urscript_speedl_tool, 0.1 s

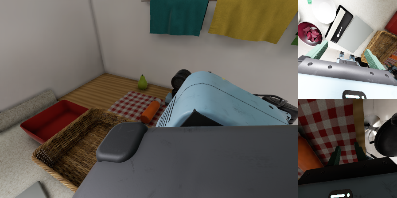R 134 460 476, 1 100 0, 90 -1 -44, 41. L -420 35 -80, 0 100 1, 31 0 95, 110. Base. Head -72 36. Camera 1389, 0 59 81, 100 0 0

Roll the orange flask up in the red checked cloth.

speedl(in_tool([0.000, -0.002, 0.042, 0.00, 0.00, 0.00]), a=5) # right
rq_move(160) # right
speedl(in_tool([0.000, 0.000, 0.000, 0.00, 0.00, 0.00]), a=5) # left
rq_move(0) # left
set_base([0.000, 0.000, 0.00])
set_head([0.00, 0.00])
